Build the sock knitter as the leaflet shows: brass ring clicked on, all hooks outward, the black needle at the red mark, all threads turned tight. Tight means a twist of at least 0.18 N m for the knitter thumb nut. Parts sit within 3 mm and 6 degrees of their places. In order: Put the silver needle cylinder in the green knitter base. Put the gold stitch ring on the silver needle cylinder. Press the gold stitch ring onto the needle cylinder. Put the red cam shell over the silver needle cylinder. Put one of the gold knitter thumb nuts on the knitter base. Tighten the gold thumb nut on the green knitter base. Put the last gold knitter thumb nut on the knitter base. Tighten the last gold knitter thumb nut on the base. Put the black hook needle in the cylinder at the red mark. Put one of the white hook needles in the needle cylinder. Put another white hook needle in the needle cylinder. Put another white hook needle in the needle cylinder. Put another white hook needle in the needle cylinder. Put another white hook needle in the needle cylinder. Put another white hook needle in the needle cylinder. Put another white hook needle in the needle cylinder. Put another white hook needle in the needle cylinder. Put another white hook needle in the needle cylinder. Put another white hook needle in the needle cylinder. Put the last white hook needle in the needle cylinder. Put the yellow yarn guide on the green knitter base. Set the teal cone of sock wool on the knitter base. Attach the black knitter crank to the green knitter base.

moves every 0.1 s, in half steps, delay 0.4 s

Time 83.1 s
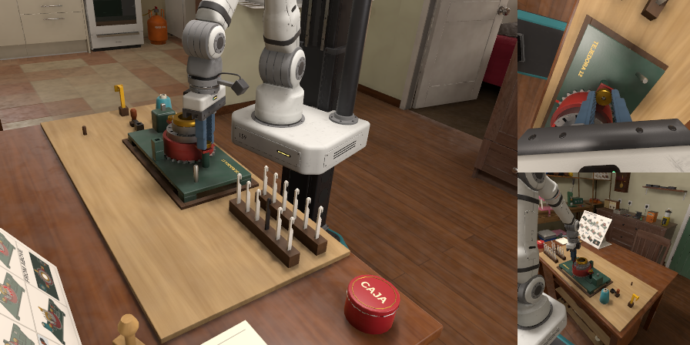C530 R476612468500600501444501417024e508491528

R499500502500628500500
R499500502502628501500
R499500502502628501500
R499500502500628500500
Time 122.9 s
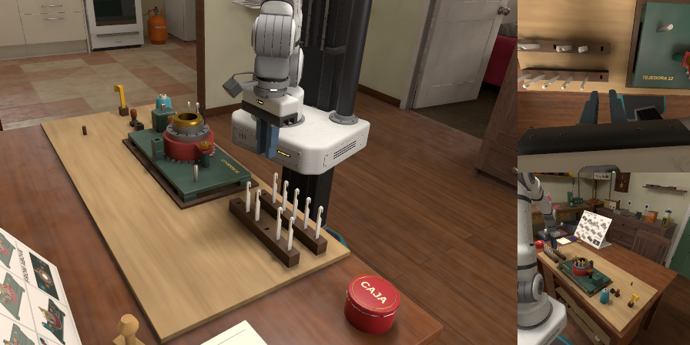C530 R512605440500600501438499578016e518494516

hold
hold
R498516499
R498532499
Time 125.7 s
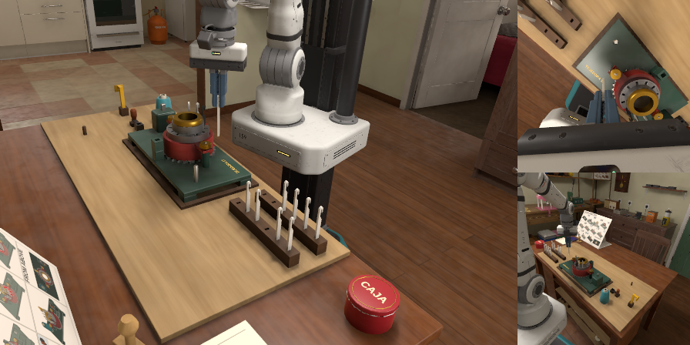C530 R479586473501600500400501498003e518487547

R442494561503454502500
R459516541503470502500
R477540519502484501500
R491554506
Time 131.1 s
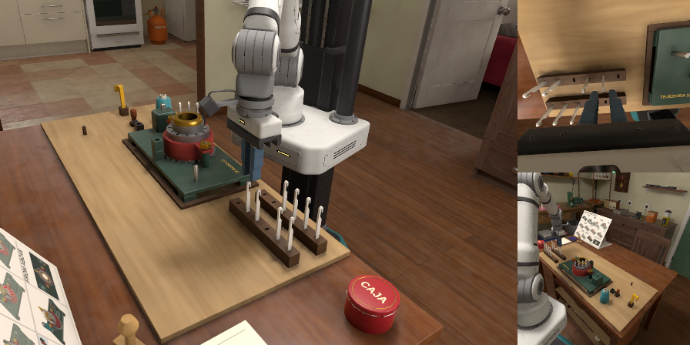C530 R502607427500600500443500582016e514500505

R498536499500500500484
R500522500
hold
hold
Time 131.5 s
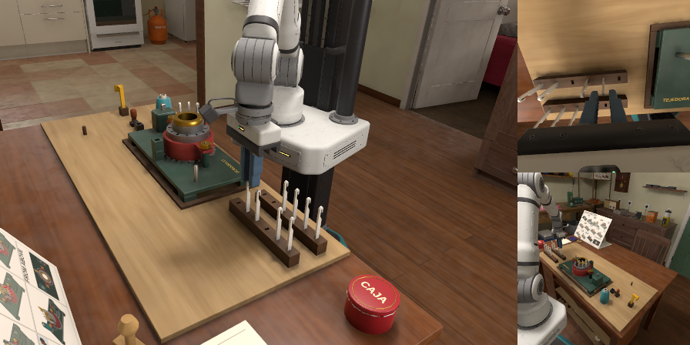C530 R502612426500600500443500582016e514501503

hold
R500488500
R500474500
R499460502
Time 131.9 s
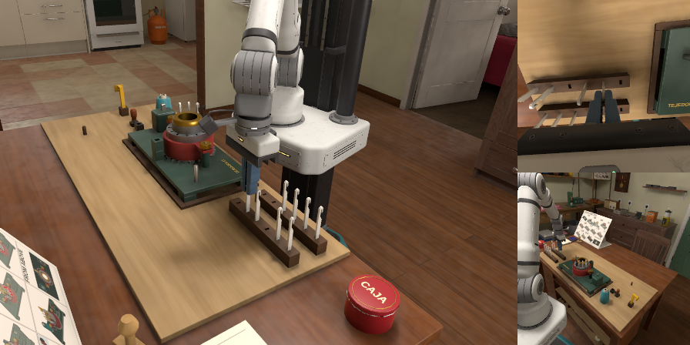C530 R502615426500600500443500582003e513503500

R497454505500496500500
R487454518500482500500
R473456537500466500500
R456458562500446500500
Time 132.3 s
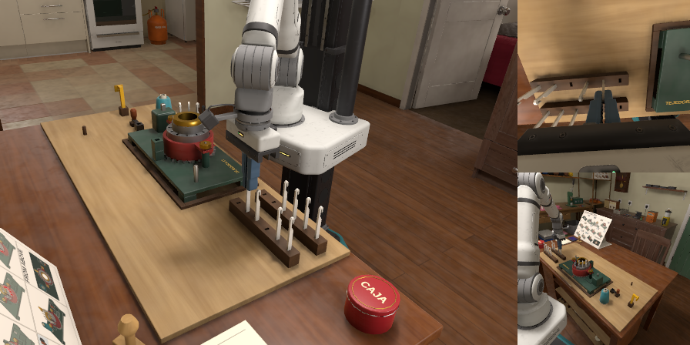C530 R502612426500600500443500582003e514502502

R441456581500428500500
R432454592502416501500
R428454596502410501500
R427456598502410501500
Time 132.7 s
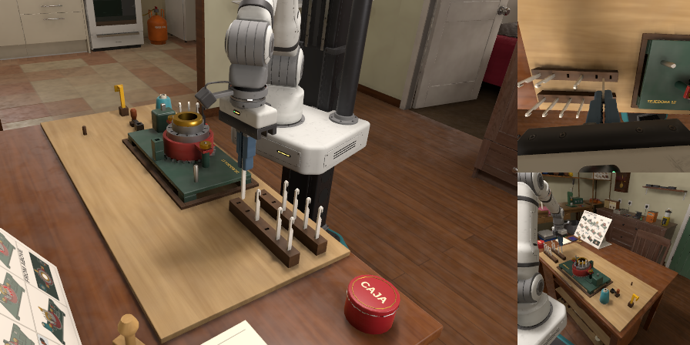C530 R497602433500600500426500567003e513497512

R426456600502410501500
R427454598501408503500
R428454599501408503500
R427454601501408503500
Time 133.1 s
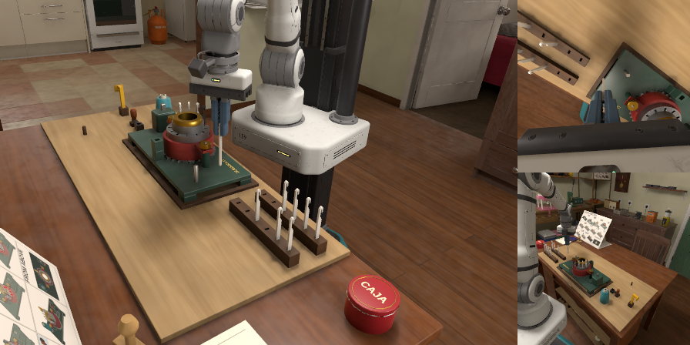C530 R484594450501600500402501521003e512492524

R427456598502410501500
R431464591502416501500
R438474584502424501500
R452494564502440501500
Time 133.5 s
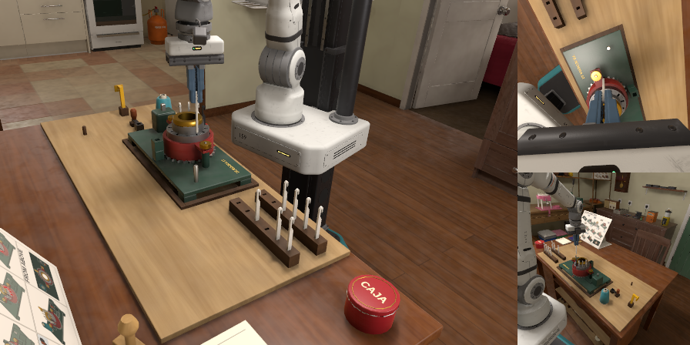C530 R468584472500600500413500451003e514488543

R467516543502460501500
R483542520502480501500
R494554506
R498552499
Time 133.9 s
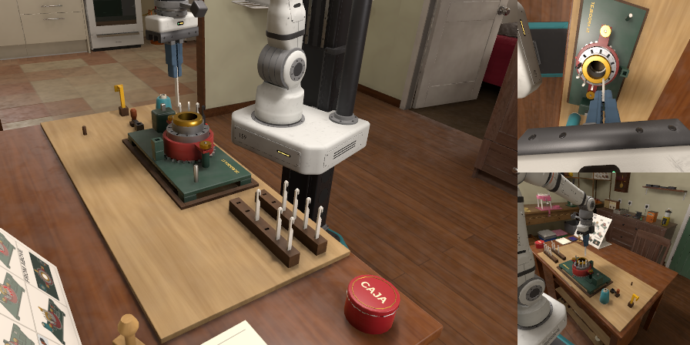C530 R455578489501600500449500414003e517487549

R498536499
R500518500
hold
hold
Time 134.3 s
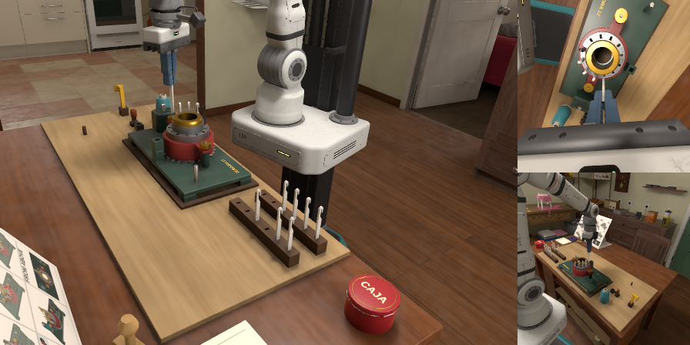C530 R453587491500600501457501410003e515487548

R500500500
hold
R500506500
R502512501
R502522501
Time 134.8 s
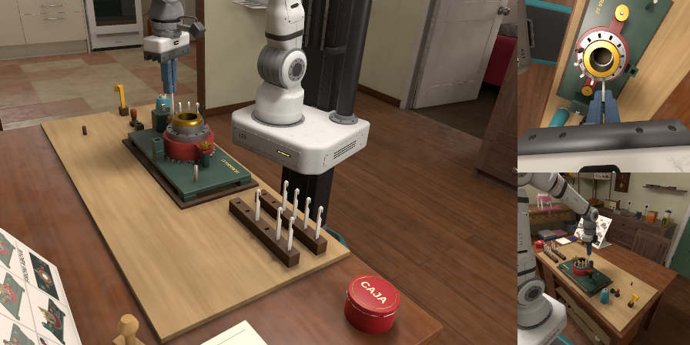C530 R453590491500600501457501410003e513488546

R500530500
R500542500
R500550500
R500544500499500502500
R500530500
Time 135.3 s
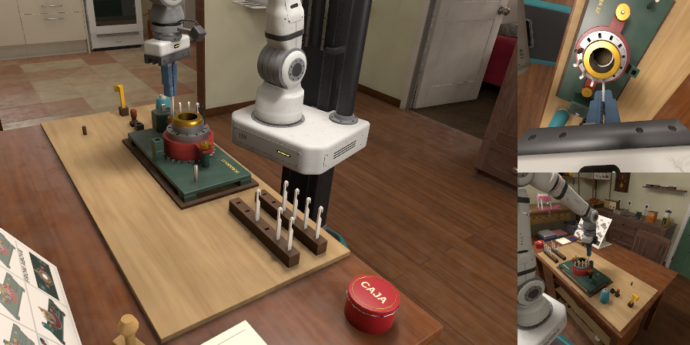C530 R453593491500600501457501410003e512488545

R500516500
hold
hold
hold
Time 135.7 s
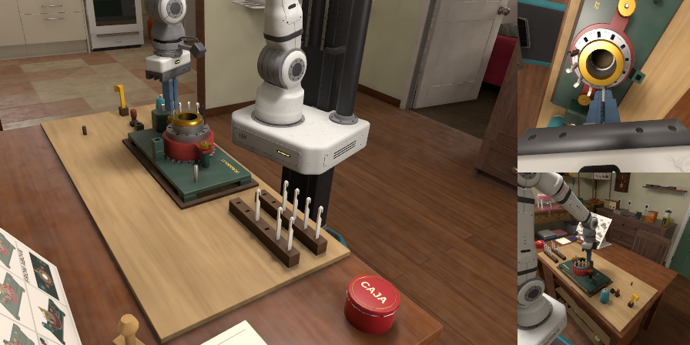C530 R453602491500600501457501410003e509488542

R499500502500500500510
hold
hold
hold
hold
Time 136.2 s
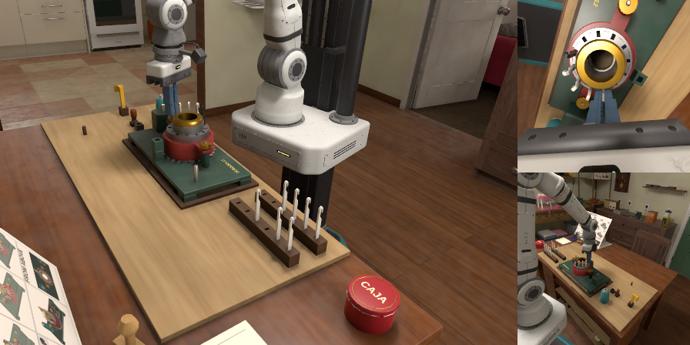C530 R453604491500600500457500410003e508489541

hold
R501492498
R501480498
R501468498
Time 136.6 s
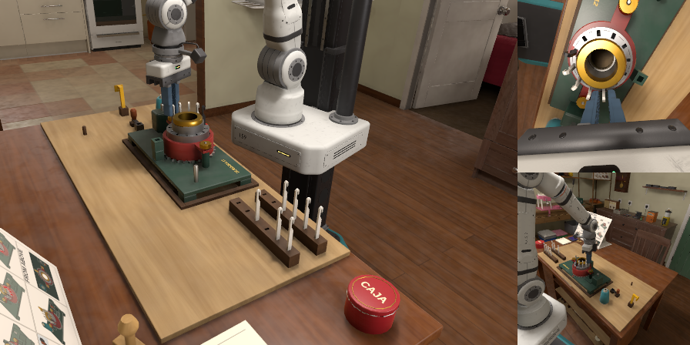C530 R453604491500600500457500410013e508489541

R503462499500502500500
R513466489500512500500
R531474472500528500500
R552484449501546498500
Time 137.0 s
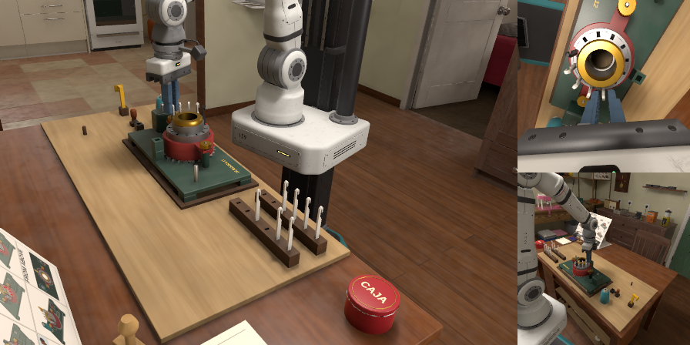C530 R453600491500600500457500410013e509488543

R571494429499564497500
R586500416498576499500
R593502411500584500500
R596502411501586498500
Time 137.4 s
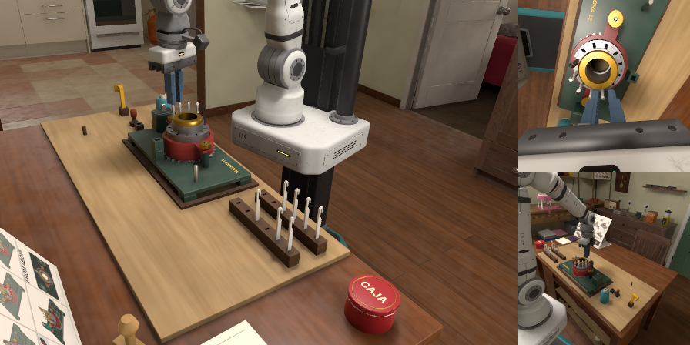C530 R459595486500600501441500419013e513488544

R595504408499586497500
R595504408498586499503
R595502408498588499500
R595502408499588497500
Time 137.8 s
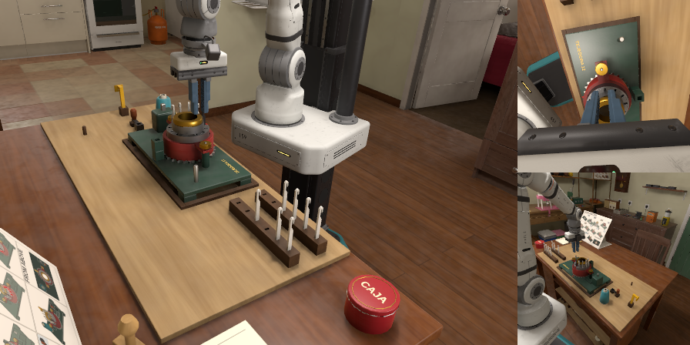C530 R477595469499600501407500463013e514488539

R595504408499586497500
R594508410498586499500
R593514411498584499500
R582528423499574497500
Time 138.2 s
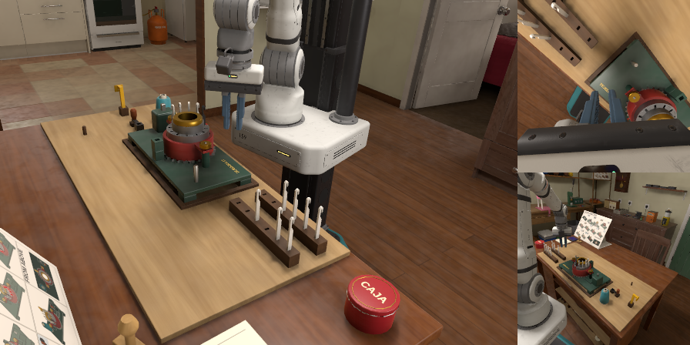C530 R497595451500600501403499523016e516490528

R560548440499556497500
R536554463498536499503
R517544484
R505528496498504499500
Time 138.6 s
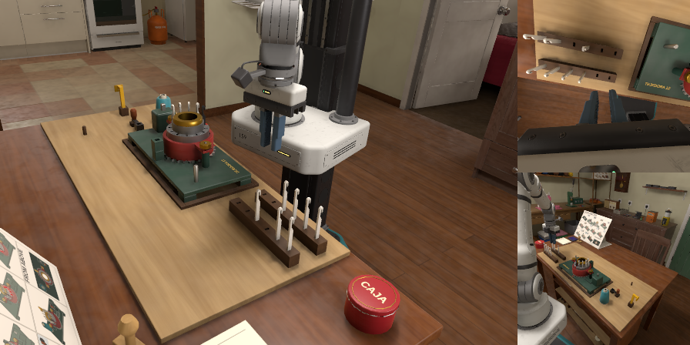C530 R515598434500600501430499572016e520495514

hold
hold
R500498500500500500500
hold
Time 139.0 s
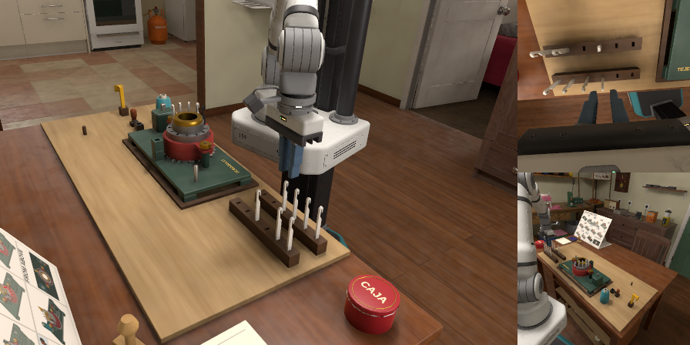C530 R520607429500600500443500582019e521499507

hold
R500500500
hold
hold
R500516500
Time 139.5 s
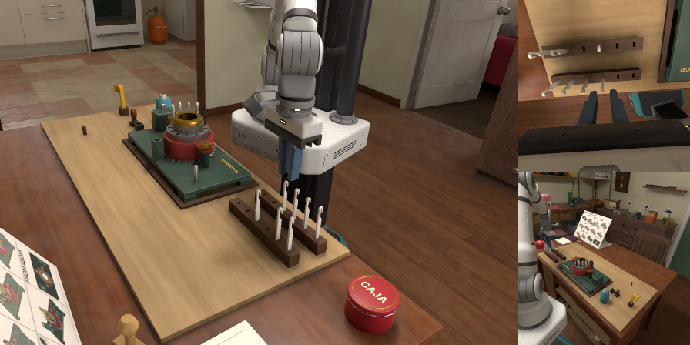C530 R520607429500600500443500582019e521499507

R498532499
R498542499
R500536500500500500481
R502524501
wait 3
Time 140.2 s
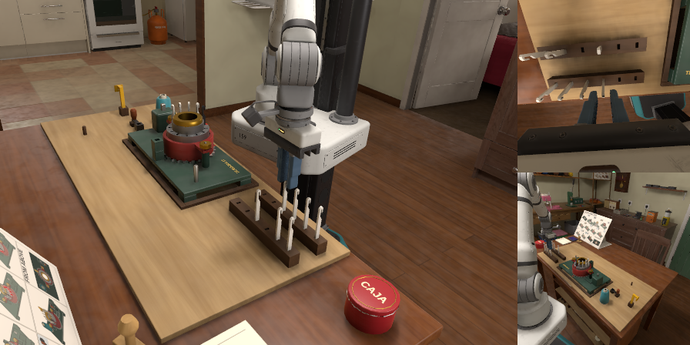C530 R520613429500600500443500582019e521501503

hold
R500496500
R500486500
R500470500
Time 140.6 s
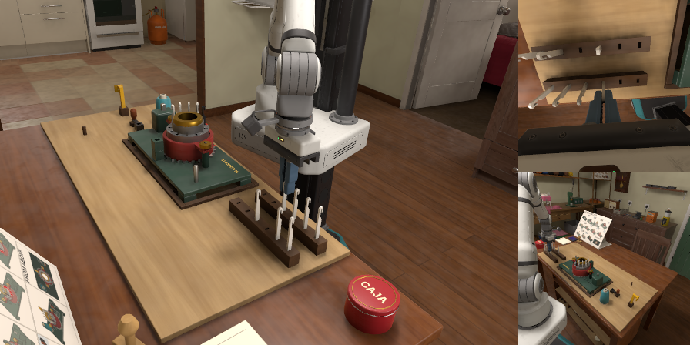C530 R520615429500600500443500582003e521501502

R499442502500498500500
R494416506500494500500
R479394520500478500500
R460390535500456500500
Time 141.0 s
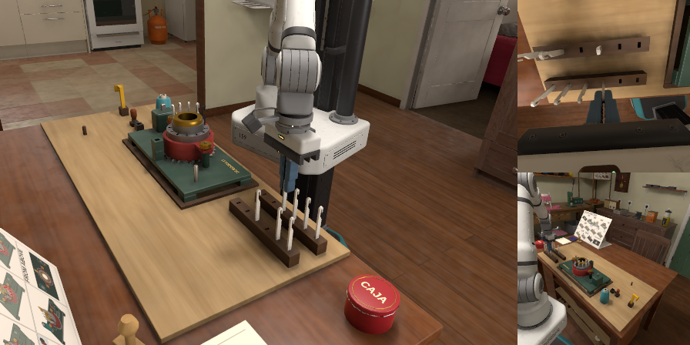C530 R520613429500600500443500582003e521500504

R436406555500430500500
R419428568502412501500
R409454578502400501500
R405472580501396503500
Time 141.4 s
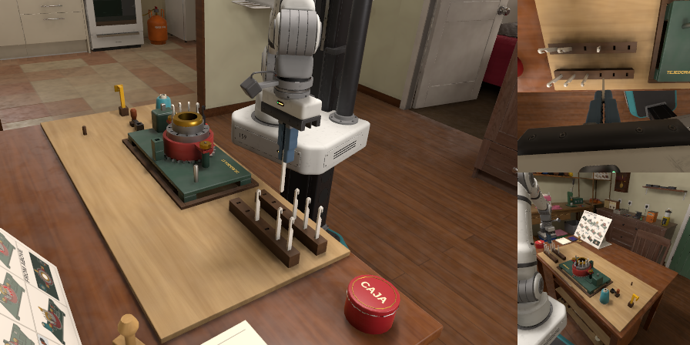C530 R516593432501600500431500572003e520494516

R404486582499394502500
R405492580499394502500
R405496580501394503500
R404498582501394503500
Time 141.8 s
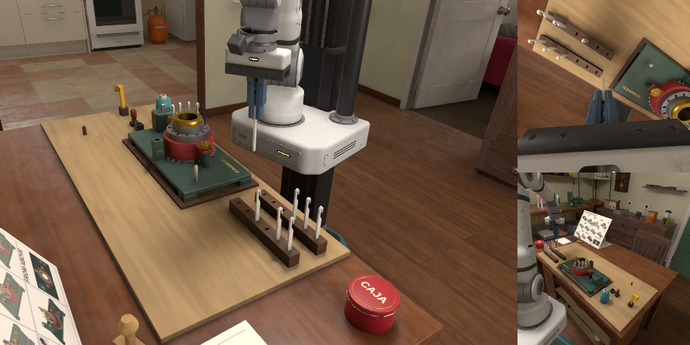C530 R498582447501600500401501514003e516490531

R404498582501394503500
R404498582501394503500
R405500580501396503500
R409502578501400503500
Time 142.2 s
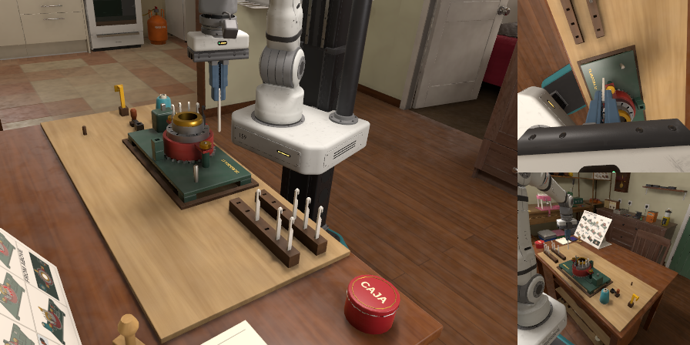C530 R482581461501600500413501451003e516488539

R423508566502416501500
R442516549502434501500
R465530528502462501500
R484540511501484503500
